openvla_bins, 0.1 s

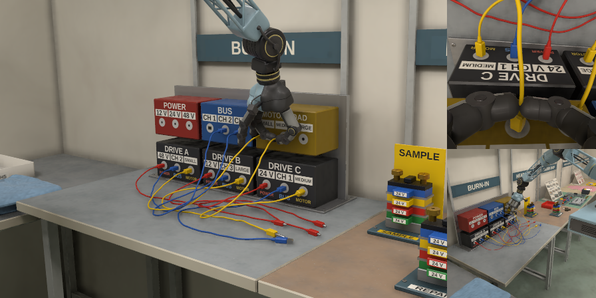R 141 -21 1550, 15 87 48, -79 -18 58, 0, tips 0 -14 159, 30 95 176, 0 8 158, -30 96 175. Camera 1330, -3 -98 -20

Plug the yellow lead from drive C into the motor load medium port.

126 129 127 128 128 128 0 128 120 132 128 135 124 128 140 133 128 135 124
